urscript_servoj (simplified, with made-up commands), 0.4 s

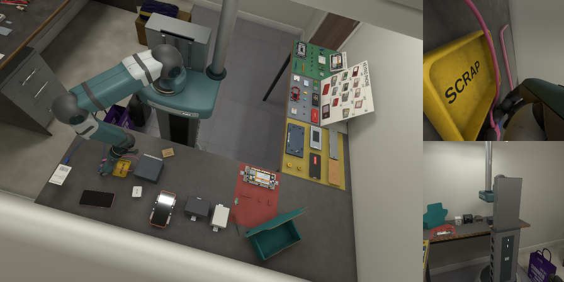R joints 41 90 113 -73 -52, 350 -276 0, -2 -61 -79, 100 -3 0, 4, tips 17 33 106, 18 60 107, 6 44 69. Torso joints 869. Base. Camera 591 208 1102, -45 2 -89, -22 97 14
servoj([0.7169, 1.5677, 1.9646, -1.2812, -0.9106])
rq_move(245)
set_thumb([0.017, 0.033, 0.106])
set_index([0.018, 0.060, 0.107])
set_middle([0.006, 0.044, 0.069])
set_torso([0.869])
set_base([0.000, 0.000, 0.0000])

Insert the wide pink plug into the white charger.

servoj([0.7184, 1.5440, 1.9911, -1.2835, -0.9131])
rq_move(255)
set_thumb([0.020, 0.054, 0.094])
set_index([0.023, 0.040, 0.095])
set_middle([0.006, 0.044, 0.065])
set_base([0.000, 0.000, 0.0002])
